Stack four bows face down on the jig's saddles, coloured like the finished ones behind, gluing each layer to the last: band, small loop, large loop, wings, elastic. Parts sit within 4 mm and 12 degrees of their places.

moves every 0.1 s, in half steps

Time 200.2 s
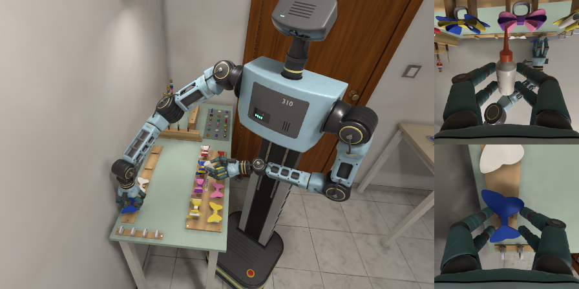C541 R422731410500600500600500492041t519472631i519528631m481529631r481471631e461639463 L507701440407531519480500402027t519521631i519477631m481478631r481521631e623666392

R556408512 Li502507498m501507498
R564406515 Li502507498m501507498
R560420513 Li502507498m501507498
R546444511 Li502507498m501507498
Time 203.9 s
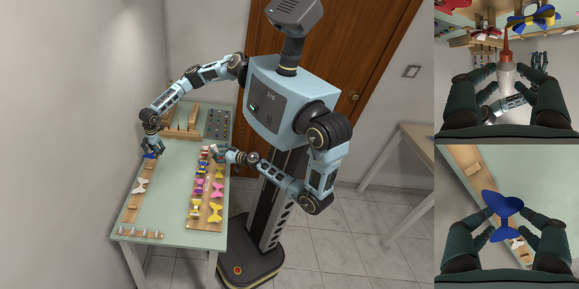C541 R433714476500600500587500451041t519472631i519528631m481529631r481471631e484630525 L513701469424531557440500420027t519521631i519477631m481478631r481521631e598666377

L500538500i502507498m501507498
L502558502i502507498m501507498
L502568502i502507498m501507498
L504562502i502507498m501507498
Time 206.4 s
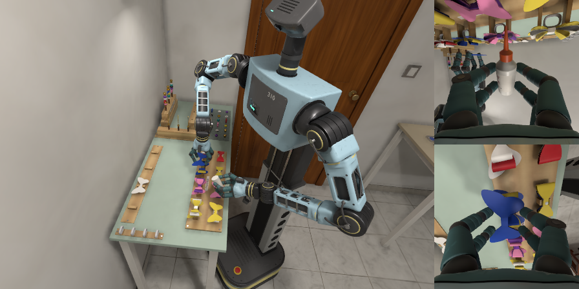C541 R498714467500600501598500478041t519472631i519528631m481529631r481471631e495629537 L517704419414531540458500409027t519521631i519478631m481478631r481521631e614653351

R645518482500480498500e528556481 Li502507498m501507498
R613548485500480498500 L502498496500498500500i502507498m501507498
R576566491500482498500 L502500500i502507498m501507498
R540568496500488498500 Li502507498m501507498
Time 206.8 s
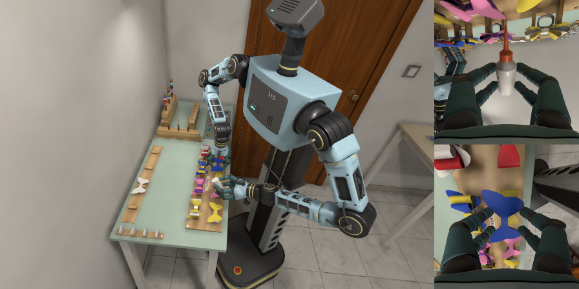C541 R518720465500600501599500489041t519472631i519528631m481529631r481471631e500638533 L517704417413531539459500409027t519521631i519478631m481478631r481521631e614652350

R518552500 Li502507498m501507498
R504530500 Li502507498m501507498
R500512500500498500500 Li502507498m501507498
Li503507498m501507498
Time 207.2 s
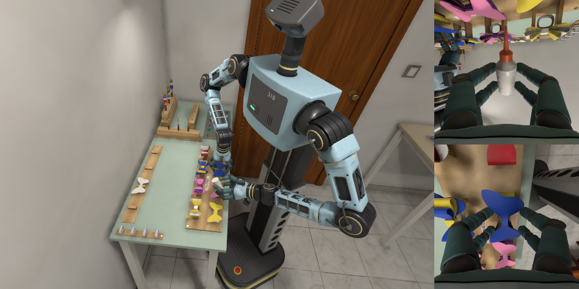C541 R520727465501600501600499492041t519472631i519528631m481529631r481471631e502641532 L517704417413531539459500409027t519521631i519478631m481478631r481521631e614652350

Li503507498m501507498
Li503507498m501507498
Li503507498m501507498
Li503507498m501507498
R500500500 Li503507498m501507498
R500502502 L500500500i503507498m501507498
Li503507498m501507498
Li503507498m501507498
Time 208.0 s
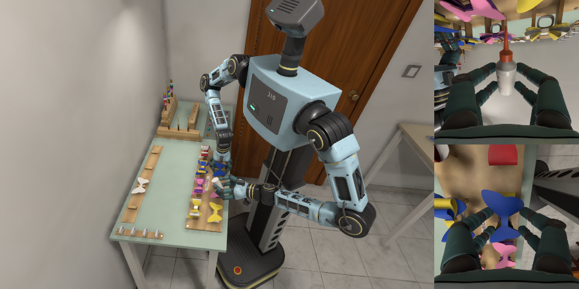C541 R520727465501600501600499492041t519472631i519528631m481529631r481471631e502641532 L516704417413531539459500409027t519521631i519478631m481478631r481521631e614652350

R500500500 Li503507498m501507498
Li503507498m501507498
Li503507498m501507498
Li503507498m501507498
R502506498 Li503507498m501507498
R502514498500500502500e495506491 Li503507498m501507498
R502520498e493506489 Li503507498m501507498
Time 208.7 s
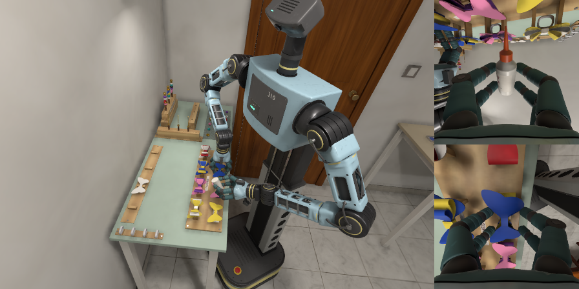C541 R520729465500600501600500492041t519472631i519528631m481529631r481471631e502642531 L516704417413531539459500409027t519521631i519478631m481478631r481521631e614652350

R500522500e491504489 Li503507498m501507498
Re493504493 Li503507498m501507498
R500508500 Li503507498m501507498
Li503507498m501507498
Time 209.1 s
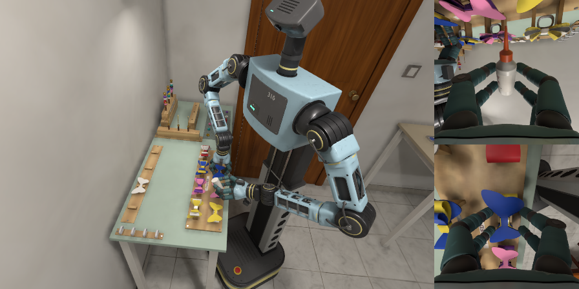C541 R520731465500600501600500492041t519472631i519528631m481529631r481471631e500643530 L516704417413531539459500409027t519521631i519478631m481478631r481521631e614652350

Li503507498m501507498
Li503507498m501507498
Li503507498m501507498
Rt500501500i500499500m500499500r500501500 Li503507498m501507498
Rt500499500i500499500m500499500r500499500 Li503507498m501507498
Rt500498500i500502500m500502500r500498500 Li503507498m501507498
Rt500496500i500504500m500504500r500496500 Li503507498m501507498
Rt500495500i500505500m500505500r500495500 Li503507498m501507498
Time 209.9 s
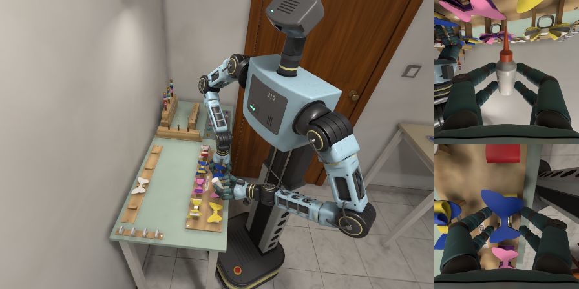C541 R520731465500600501600500492046t518469631i519531631m481531631r481469631e500643530 L516704417413531539459500409027t519521631i519478631m481478631r481521631e614652350

Rr500496500 Li503507498m501507498
Ri500503500 Li503507498m501507498
Li503507498m501507498
R502490500m500501500 Li503507498m501507498
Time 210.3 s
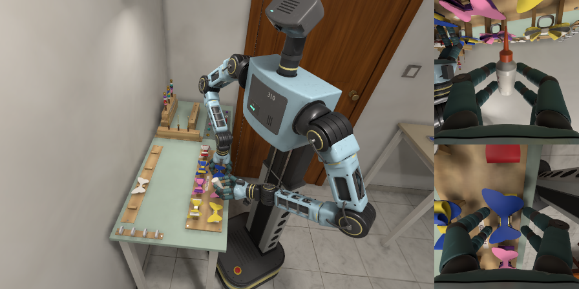C541 R520731465500600501600500492052t518466631i519534631m481534631r481466631e500643530 L516704417413531539459500409027t519521631i519478631m481478631r481521631e614652350

R502474500 Li503507498m501507498
R496450500500502500500 Li503507498m501507498
R490424499500504500500 Li503507498m501507498
R458420499500506500500 Li503507498m501507498
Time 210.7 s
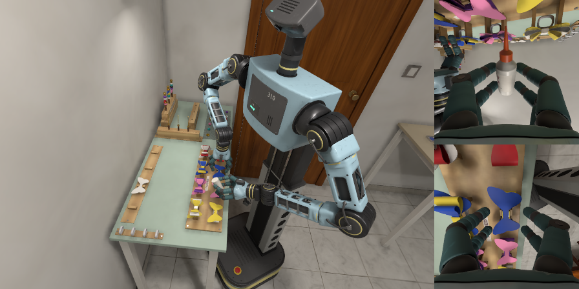C541 R519722465500600501600500491052t518466631i519534631m481534631r481466631e499640532 L516704417413531539459500409027t519521631i519478631m481478631r481521631e614652350

R411434494500506500500 Li503507498m501507498
R366458493500506500500 L495498511i503507498m501507498
R340476492500506500500 L485498528500502500500i503507498m501507498
R330488493498506500500 L470496556i503507498m501507498
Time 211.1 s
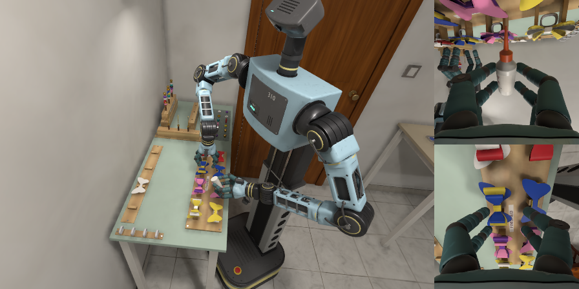C541 R498716464501600501599500488052t518466631i519534631m481534631r481466631e494633534 L515704419413531539459500409027t519521631i519478631m481478631r481521631e614653351

R328492493498506502500e464474486 L452494588500504500500i503507498m501507498
R330494493498506502500e465484478 L439490618500506500500i503507498m501507498
R330494493498508502500e464492470 L429488635500508500500i503507498m501507498
R330494491498508502500 L426488643500510500500i503507498m501507498
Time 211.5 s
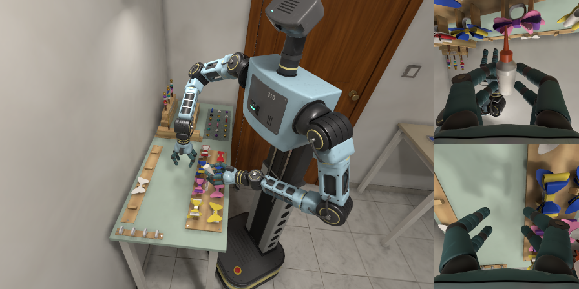C541 R470715463501600501599500484052t518466631i519534631m481534631r481466631e488630530 L505703438414530542456500410027t519521631i519477631m481478631r481521631e608661364

R330494493500508502500 L427488639500510500500i503507498m501507498
R336494492500506502500 L437490622500510500500i503507498m501507498
R344494493500506502500 L454490594i503507498m501507498
R368494493 L471494562i503507498m501507498
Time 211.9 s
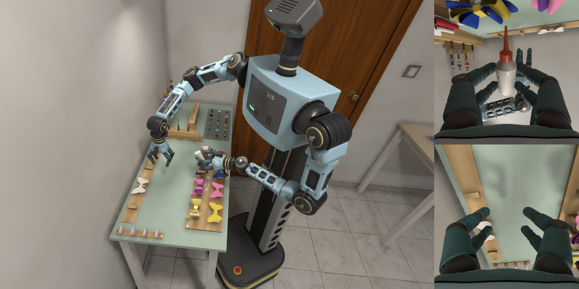C541 R443715462501600500598499480052t518466631i519534631m481534631r481466631e482631522 L494701457416530545452500412027t519521631i519477631m481478631r481521631e593667377

R399494493500504502500 Li503507498m501507498
R435496495 L497498512500502498500i503507498m501507498
Li503507498m501507498
Li503507498m501507498
